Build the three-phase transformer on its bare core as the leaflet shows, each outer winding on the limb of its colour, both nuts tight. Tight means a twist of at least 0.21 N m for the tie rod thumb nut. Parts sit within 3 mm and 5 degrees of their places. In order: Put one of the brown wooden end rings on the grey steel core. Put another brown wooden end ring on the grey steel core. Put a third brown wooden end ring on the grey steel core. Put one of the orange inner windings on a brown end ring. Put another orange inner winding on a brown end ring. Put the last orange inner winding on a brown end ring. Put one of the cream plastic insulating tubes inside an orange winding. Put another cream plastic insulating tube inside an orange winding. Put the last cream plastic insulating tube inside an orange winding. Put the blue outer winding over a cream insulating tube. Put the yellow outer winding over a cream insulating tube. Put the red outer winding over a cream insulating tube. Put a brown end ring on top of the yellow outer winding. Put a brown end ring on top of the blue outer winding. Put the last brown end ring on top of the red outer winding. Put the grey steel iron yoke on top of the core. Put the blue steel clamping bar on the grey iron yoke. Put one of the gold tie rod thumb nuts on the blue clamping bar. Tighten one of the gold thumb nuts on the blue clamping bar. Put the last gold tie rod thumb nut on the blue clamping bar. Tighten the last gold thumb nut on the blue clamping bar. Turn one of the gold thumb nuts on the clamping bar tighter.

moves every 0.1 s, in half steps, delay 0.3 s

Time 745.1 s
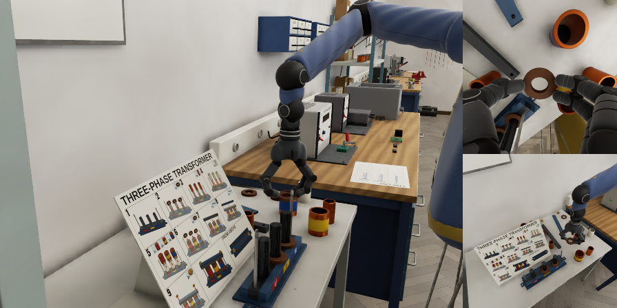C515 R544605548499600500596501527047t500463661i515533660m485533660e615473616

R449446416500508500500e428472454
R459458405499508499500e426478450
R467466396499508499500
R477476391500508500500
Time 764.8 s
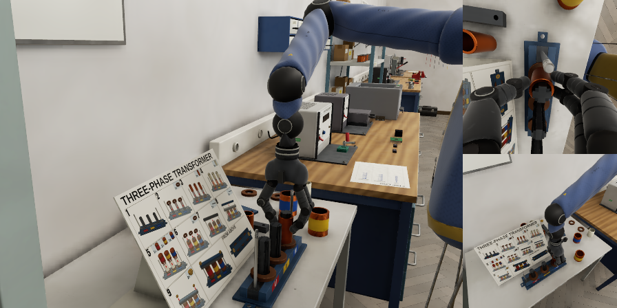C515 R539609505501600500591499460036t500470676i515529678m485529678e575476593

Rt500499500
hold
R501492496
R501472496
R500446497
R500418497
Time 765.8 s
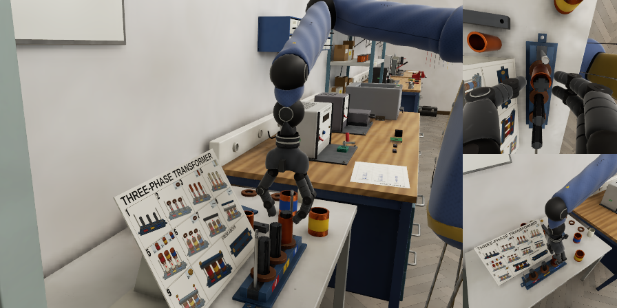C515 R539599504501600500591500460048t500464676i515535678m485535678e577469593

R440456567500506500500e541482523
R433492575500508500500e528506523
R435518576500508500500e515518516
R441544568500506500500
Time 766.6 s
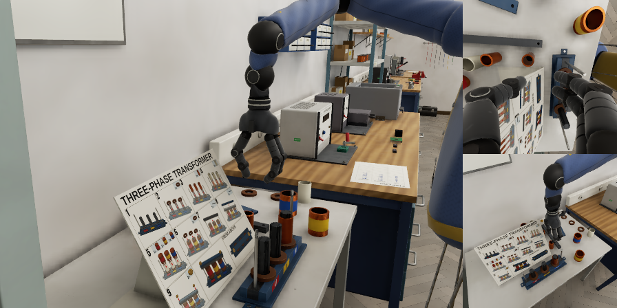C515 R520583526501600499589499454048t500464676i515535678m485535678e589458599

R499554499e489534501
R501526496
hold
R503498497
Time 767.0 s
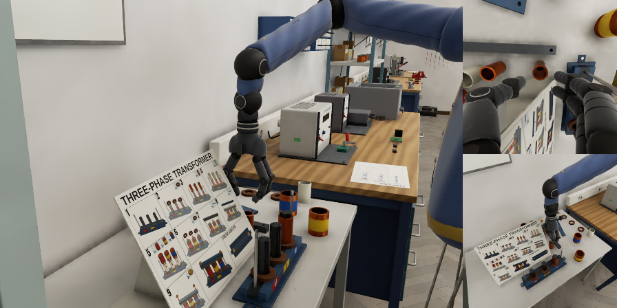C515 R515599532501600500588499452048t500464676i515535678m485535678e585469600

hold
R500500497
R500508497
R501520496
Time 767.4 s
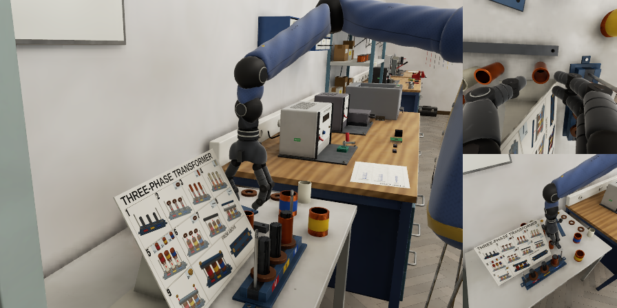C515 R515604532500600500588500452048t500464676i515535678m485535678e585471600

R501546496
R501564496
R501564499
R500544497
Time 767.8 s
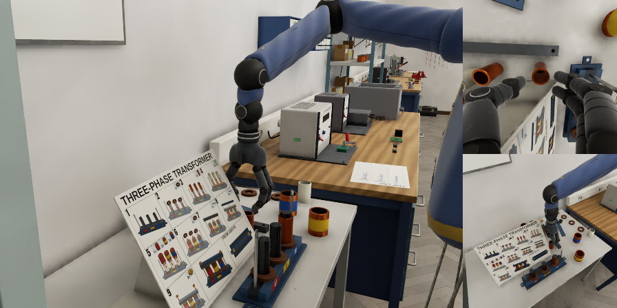C515 R515606532500600500588500452048t500464676i515535678m485535678e584473600

R501522496
hold
hold
hold
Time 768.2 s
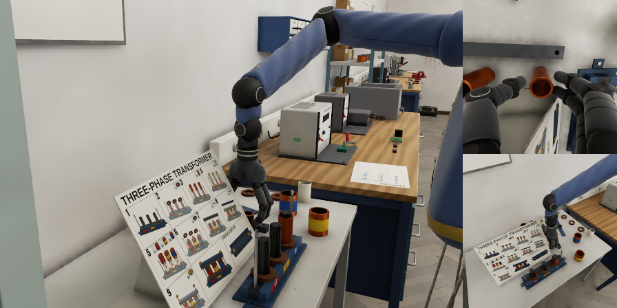C515 R515619532500600500588500452048t500464676i515535678m485535678e582482600

Rt500505500i500495500m500495500
Rt500508500i500493500m500493500
Rt500508499i500494499m500494499
Rt500503500i500497500m500497500
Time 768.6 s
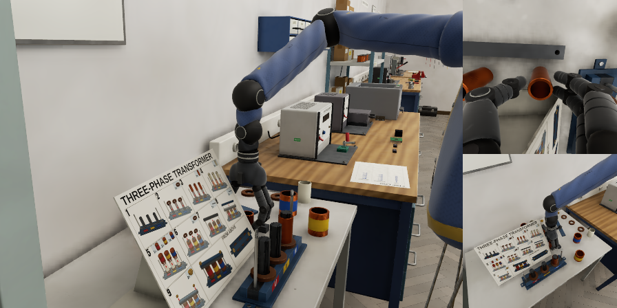C515 R515619532500600500588500452048t500464676i515535678m485535678e582483600

Rt500499500i500496500m500495500
Rt500499500
Ri500496500m500496500
R501498499t500509497i500494498m500495498
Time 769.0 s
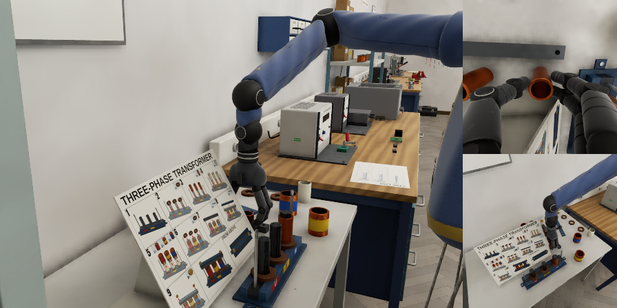C515 R515620532500600500588500452035t500471676i515528678m485528678e582483600

Rt500520493i500487495m500487495
Rt500529489i500480493m500480493
R500492497t500526490i500481493m500481493
R500470497e504480501
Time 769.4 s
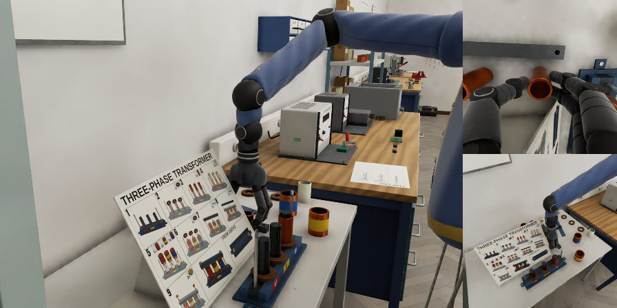C515 R515620532500600500588500452032t500471676i515525678m485524678e582483600

R500444497t500523491e507458498
R500414497t500522492i500482494m500482494
R504398493
R509388490t500521492i500483494m500483494
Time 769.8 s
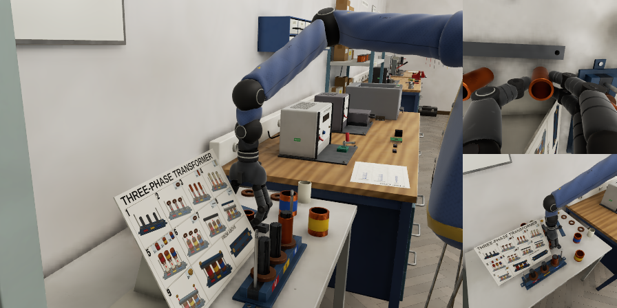C515 R515618532500600500588500452028t500474675i515525677m485524677e582481600

R523396480
R540410464500498497500t500520493i500484495m500484495e521446500
R552424448500496497500e515450495
R560442430e504460490
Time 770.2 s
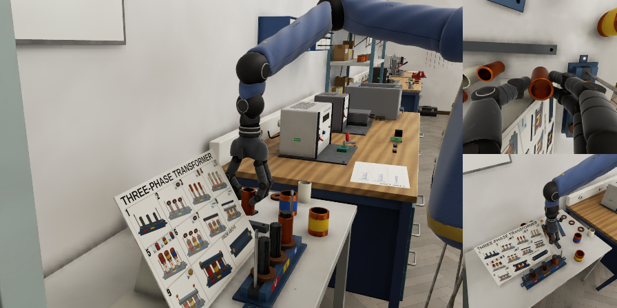C515 R516599532499600500588501452028t500474676i515525677m485524677e586468600

R558456417499496499500e492474485
R547470405499494499500e470482471
R534480396500494497500t500519493m500485495e449488457
R515492390500494497500e432496444
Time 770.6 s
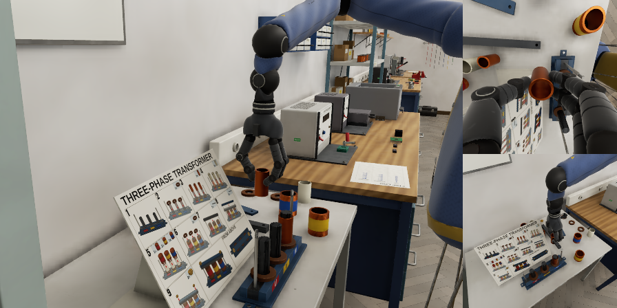C515 R524584524499600500588501453028t500474676i515525677m485524677e590457599

R500502390499494499500e426504439
R487514394
R484524410500496500500t500518494i500485495
R489536447
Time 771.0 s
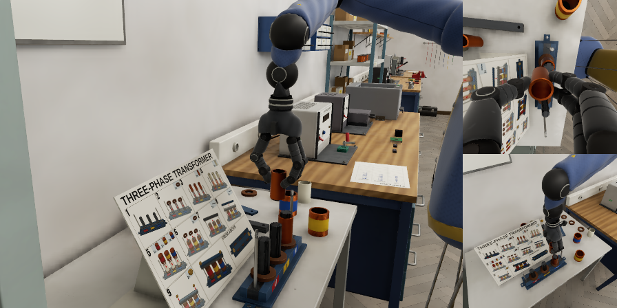C515 R533579505500600501590501456028t500474676i515525677m485524678e580453590

R496538480
R501526499
hold
hold
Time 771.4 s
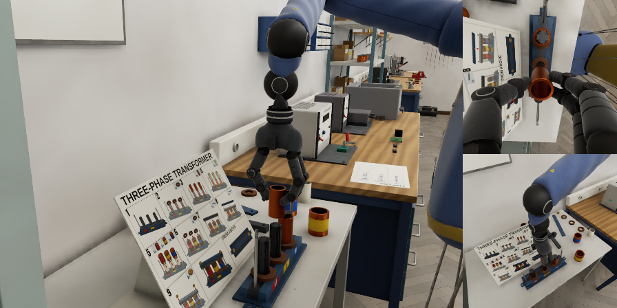C515 R531583485500600501591500459028t500474676i515525677m485524678e565457577

hold
hold
hold
hold
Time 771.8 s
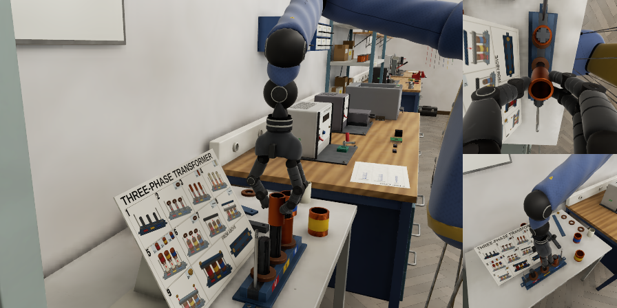C515 R531588485500600500591500459028t500473676i515525677m485524678e564460578

R500498497499500499500
R498500496
R498504496
R500506497
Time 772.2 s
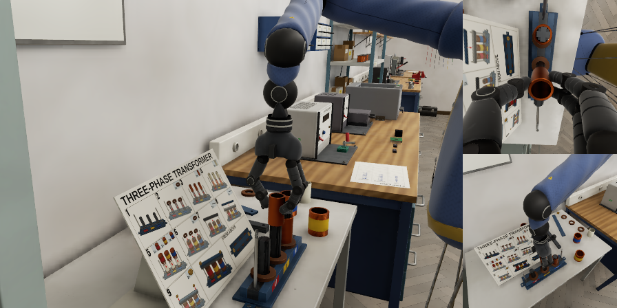C515 R530588485500600500591500459028t500473676i515525677m485524678e564460578

R500506497
hold
hold
hold
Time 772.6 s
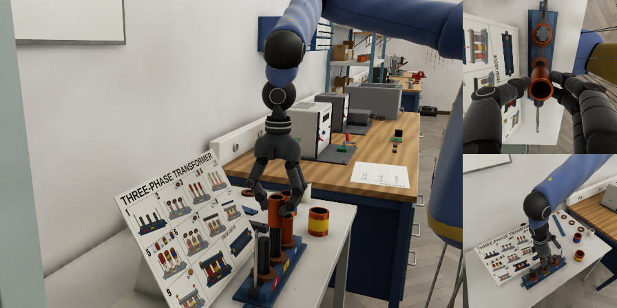C515 R530589485501600500591499460028t500473676i515525677m485524678e564462578

R501516499
R501534499t500517494i500486496m500486496e493524499
R503548497
R501552499
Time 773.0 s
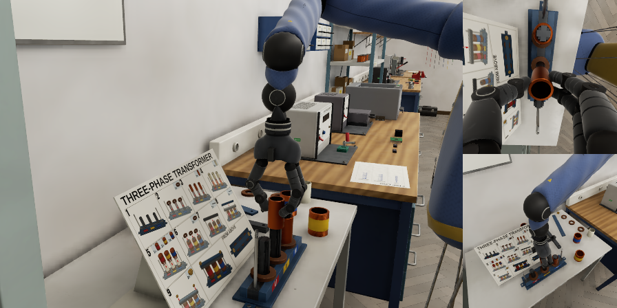C515 R530590485501600500591499460028t500474676i515525677m485524678e563462578

R501556499
R503552497
R503542497
R501530499t500516494i500487495m500487495
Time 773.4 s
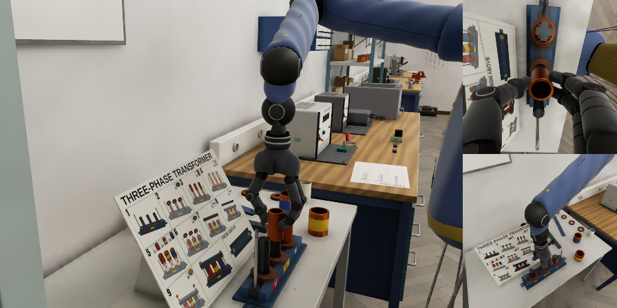C515 R530599485501600500591499459028t500473676i515525678m485524678e561469578

R501514499
Ri500487496
Ri500486496m500486496
Rt500518494i500485495m500485495
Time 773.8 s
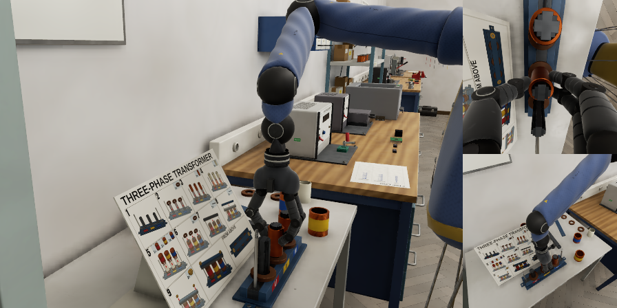C515 R530609485501600499591499460028t500474676i515525678m485524678e559477578

R501500499501500499500t500514496i500489497m500489497
Rt500505499i500496499m500496499
Rt500499500i500501500m500501500
Rt500498500i500502500m500502500
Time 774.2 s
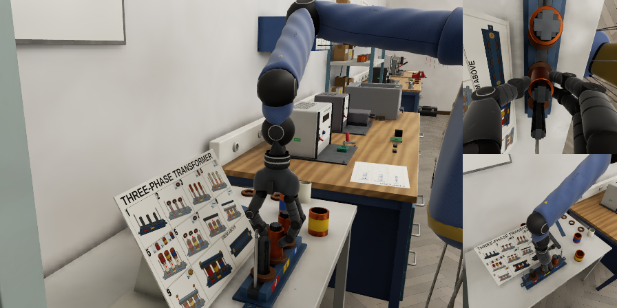C515 R530609485500600499591499460028t500474676i515525677m485524678e559477578

Rt500497500i500503500m500503500
Rt500496500i500504500m500504500
Rt500493500i500507500m500508500
Rt500495500
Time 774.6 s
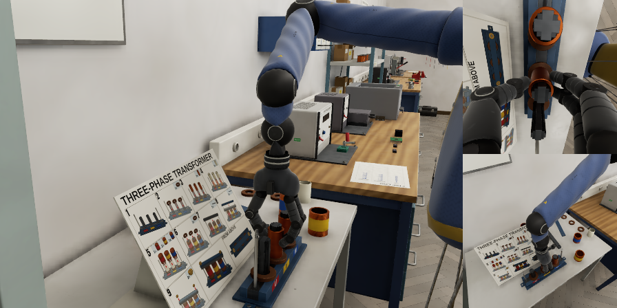C515 R531609485501600500591499460032t500471676i515526678m485526678e559477577

hold
hold
hold
hold
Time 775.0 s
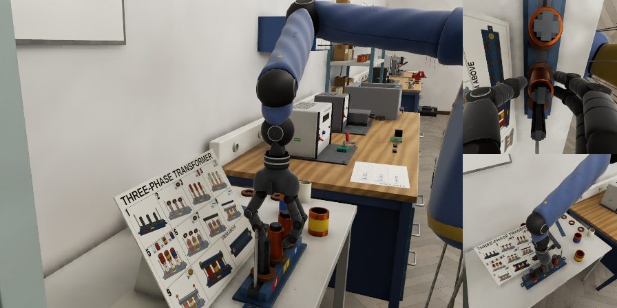C515 R531610485501600500591499459046t500465676i515533678m485534678e559477577

R501492496
R501472496e507476504
R500446497e511460502
R500418497e520438507
R499398499e527430508
R488394513500494500500e539424516
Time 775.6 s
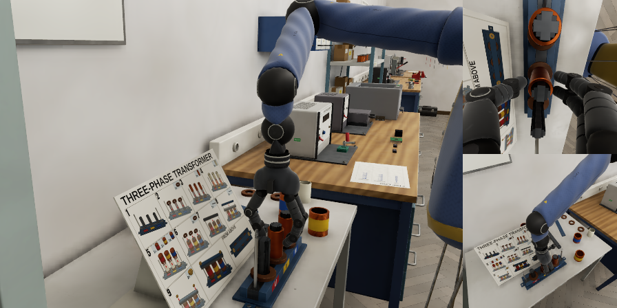C515 R531608485501600500591499459047t500465676i515534678m485535678e559475577

R476398530500486500500e546428520
R462408546500478500500e553434528
R454418558500472500500e551444524
R448428567500468500500e549452523
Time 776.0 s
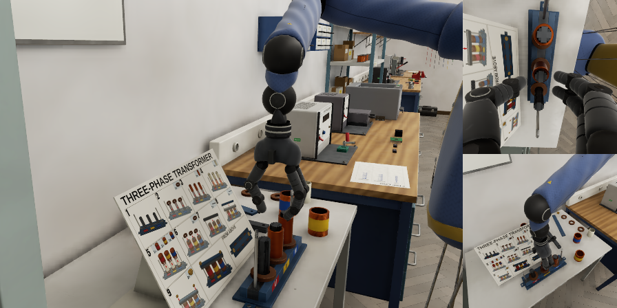C515 R530589486500600500592500461047t500465676i515534678m485535678e564461579

R444434571500466500500e547460523
R445440574500466500500e539464516
R442444577500464500500e535466512
R441452578501464501500
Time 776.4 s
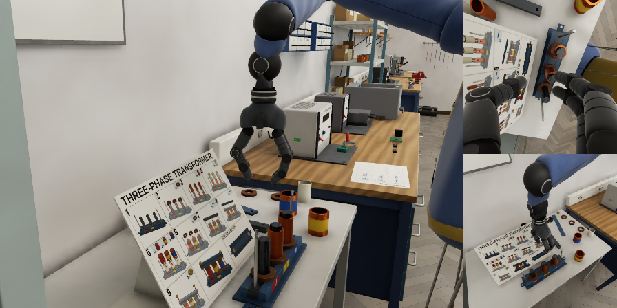C515 R521572498500600500598500479047t500465676i515534678m485535678e575448583

R438458581501464501500
R439466583501462501500
R439474583501460501500e508484497
R438488581503460503500e500490492
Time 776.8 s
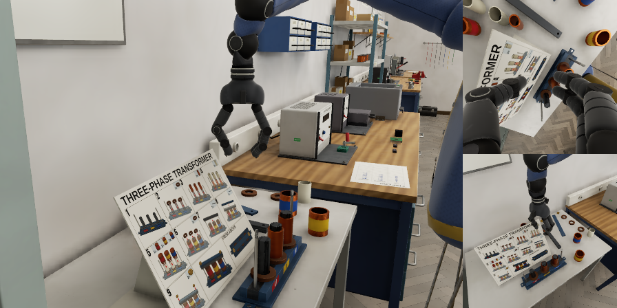C515 R509560514501600499600499505047t500465676i515534678m485535678e583440586

R439506580503462503500e491500492
R447536571501468501500
R454562561501472501500
R472590537501482501500
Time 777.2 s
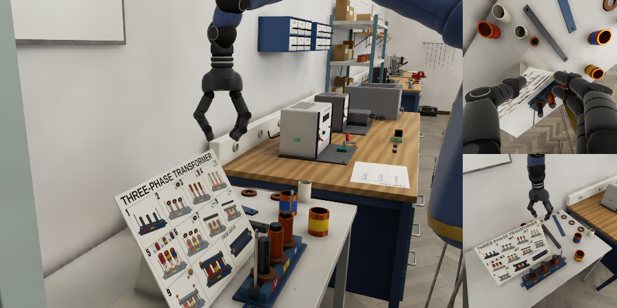C515 R496555532501600499595499532047t500465676i515534678m485535678e585437586

R488604516503492503500
R500612500
R503612494e474570509
R503608494e473568506
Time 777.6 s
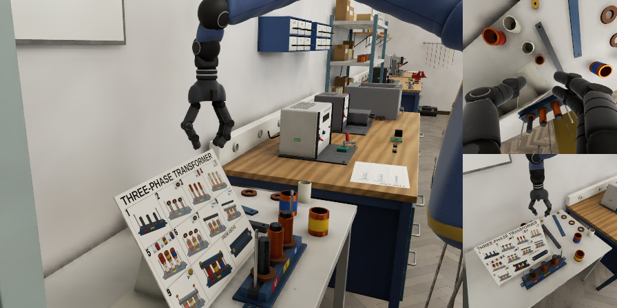C515 R486564544501600499587499550047t500465676i515534678m485535678e580443586

R504602496e476568506
R501586496e482560505
R503564497
R503530497
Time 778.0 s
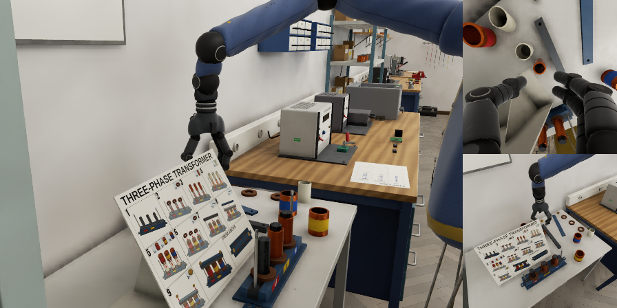C515 R485587546501600500586499552047t500465676i515534678m485535678e575457587

hold
hold
hold
hold
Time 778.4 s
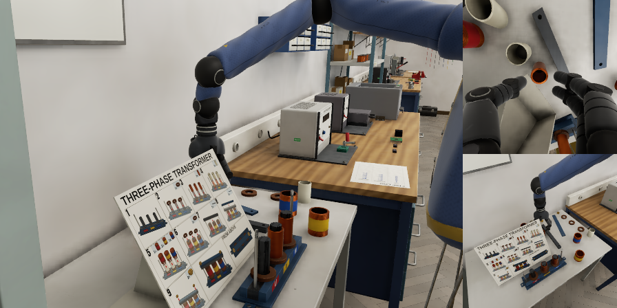C515 R486604546501600500586499551047t500465676i515534678m485535678e572466588

R498506496
R497518495
R497542495
R498564496
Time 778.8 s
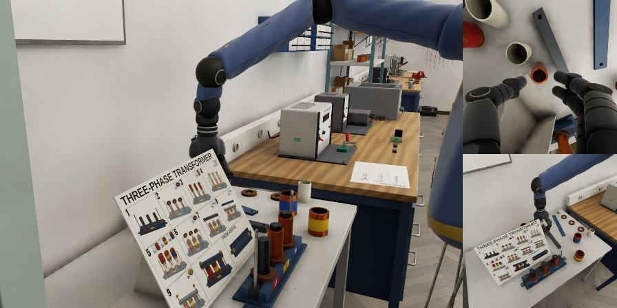C515 R486604546500600500586500551047t500465676i515534678m485535678e572465588

R501564496
R503548497
R501522499
R501506499
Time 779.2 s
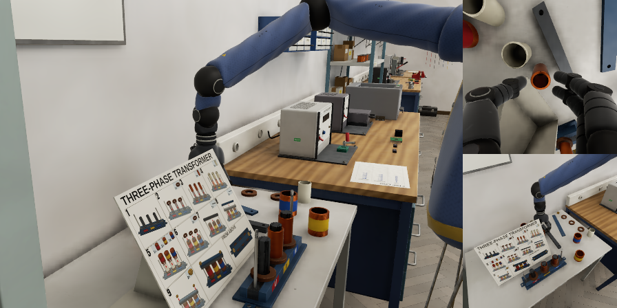C515 R485613545500600500586500551047t500465676i515534678m485535678e569471587

hold
hold
Rt500508500i500492500m500492500
Rt500502500i500499500m500498500
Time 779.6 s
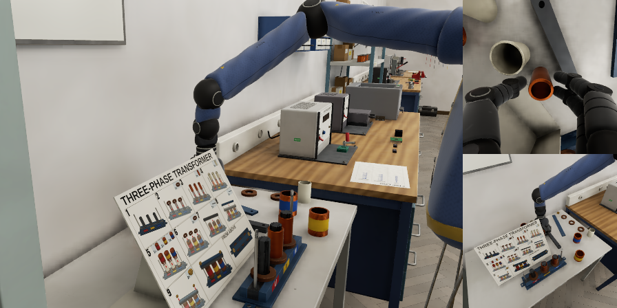C515 R485619545500600500586500551047t500465676i515534678m485535678e568476587

Rt500511497i500492498m500491498
Rt500504500i500496500m500495500
Rt500503501
Rt500502500i500499500m500498500
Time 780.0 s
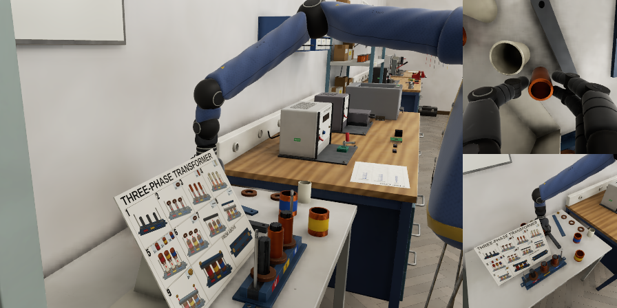C515 R485620545500600500586500551039t500469676i515530678m485531678e568476587

Rt500514495i500490497m500490497
Rt500524490i500482494m500482494
R500484497t500525489i500481493m500480493
R500460497t500526489i500479493m500478493
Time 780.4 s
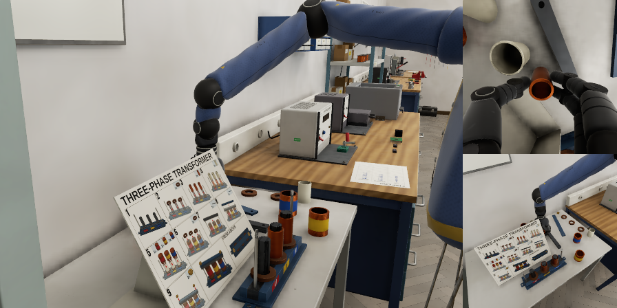C515 R485619545500600500586500551032t500472676i515527678m485527678e568476587

R500430497t500525490
R501404496e514444499
R501390496m500479493e518432498
R500386497e518432495
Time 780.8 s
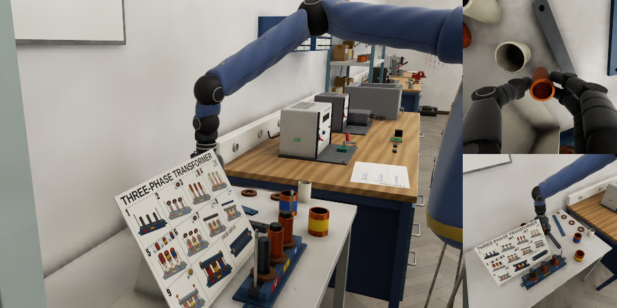C515 R485615546500600500586500551028t500475675i515526677m485526677e569474587

R500386497t500524491i500480494m500480493e521436495
R497386497e519440493
R499386499t500523491i500481494m500481493e519438490
R500386497t500522491m500481494e521436489
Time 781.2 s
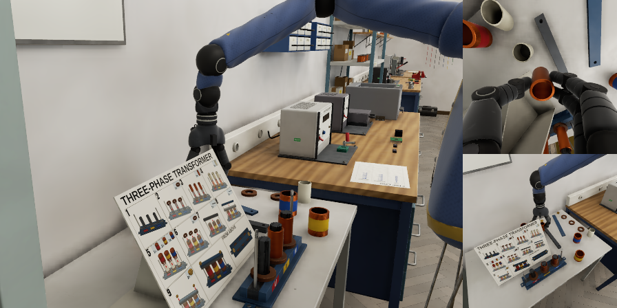C515 R485596545499600501586500551028t500475675i515526677m485526678e574460588

R501386496i500482494m500482494e520440486
R500384494t500521492i500483494e520440483
R505390483499504499500m500483494e517446483
R513400461499512499500t500520492e516452485
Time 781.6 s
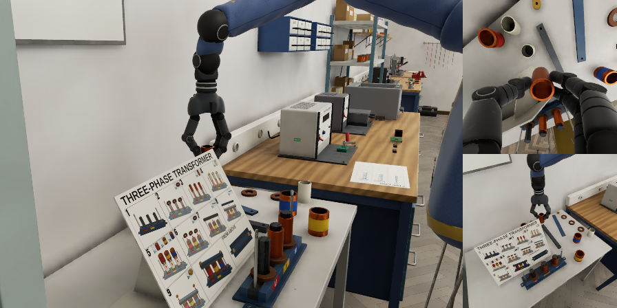C515 R485570546499600500586500551028t500475675i515526677m485526678e579446586

R528426436501520499500e509468487
R538456416501528499500e499484489
R543488401500532497500e491500492
R544508397499532499500e483512492
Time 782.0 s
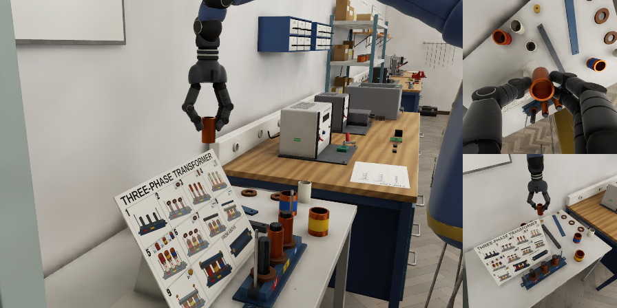C515 R487549541499600500589501546029t500475675i515526677m485526678e584434584

R544522397499532499500e476522494
R544530400499534499500e470528492
R543538404499532499500e464532489
R543542404499532499500e461536487
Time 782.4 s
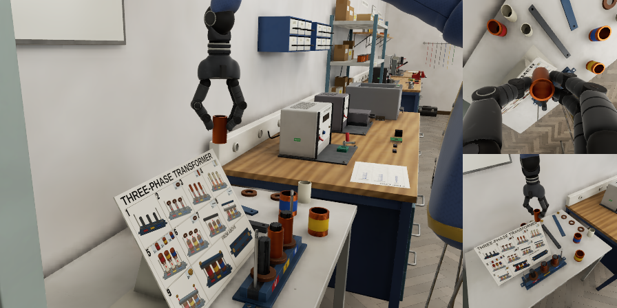C515 R496548521499600501597500525029t500475675i515526677m485526678e583432581

R543544404499530499500e458538484
R540546407499530499500e455540478
R540548410500530500500e453540474
R542552408500530500500e450544472
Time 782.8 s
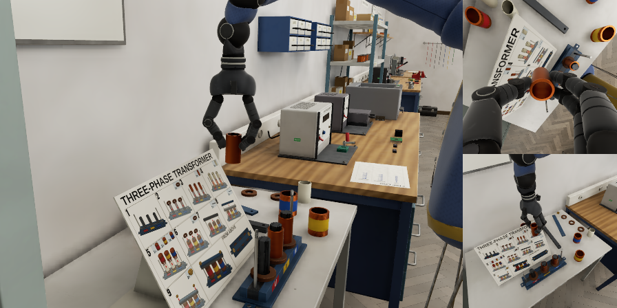C515 R505556502500600500600500502029t500475675i515526677m485526678e576437579

R542556408499528499500e447546466
R539558411499528499500
R536560417499528499500
R537562423500526500500
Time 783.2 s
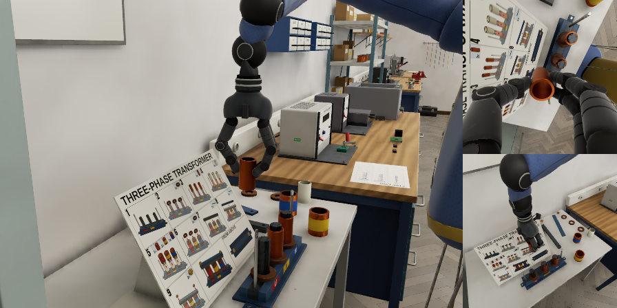C515 R513566486499600501599501483029t500475675i515526677m485526678e566445572

R528560442500518500500
R514554469500508500500
R505540491
hold
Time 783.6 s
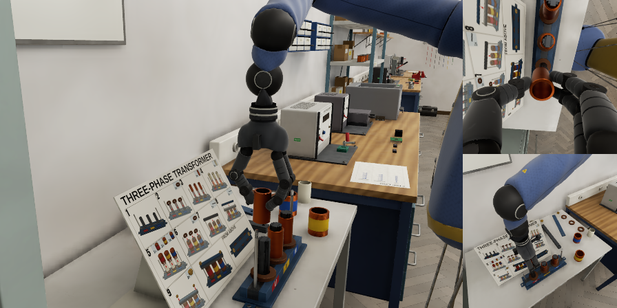C515 R520579469500600500593500463029t500475675i515526677m485526678e554455563

R501500499
R500496497
hold
hold
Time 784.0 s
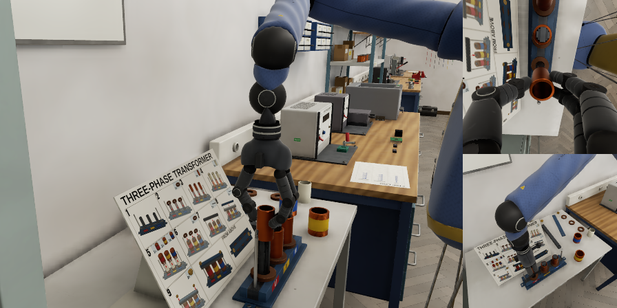C515 R522588465500600500592500460029t500475675i515526677m485526678e550462561

hold
R499498499500500497500
R497500500
R497502500500502497500e500500500
